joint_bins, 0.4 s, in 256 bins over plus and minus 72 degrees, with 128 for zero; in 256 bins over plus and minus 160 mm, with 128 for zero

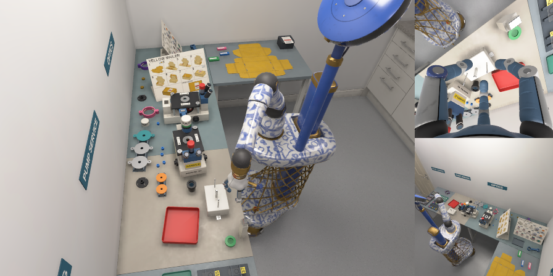R joints -45 30 15 91 -9 60 35, 341 403 1041, 0 -1 -100, 89 45 -1, 46, tips 0 -31 147, 27 16 147, -27 16 147. Torso joints 591. Base. Camera 551 991 2093, -9 -66 -75, -99 14 0

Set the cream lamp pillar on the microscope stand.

114 148 129 102 123 134 132 84 128 128 128 128 128 128 128 128 128 128 128 128 128
